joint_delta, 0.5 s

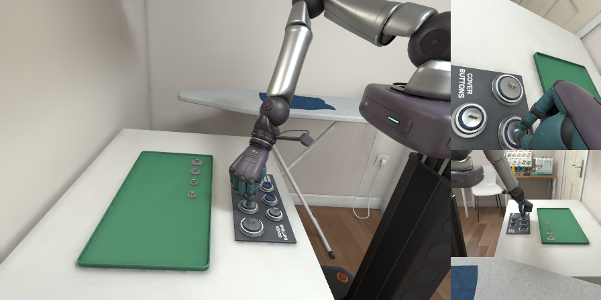R joints 50 77 38 117 8 -6 -104, 410 43 36, 0 0 -100, 53 85 0, 0, tips 15 36 124, 17 50 125, 7 45 63, -10 42 56, -22 42 51. Torso joints 782. Camera 492 576 433, -2 -90 -44, -100 -2 8

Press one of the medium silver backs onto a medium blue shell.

R505465511517505516512520t500487500i497519500m500499508r500497505l500498504
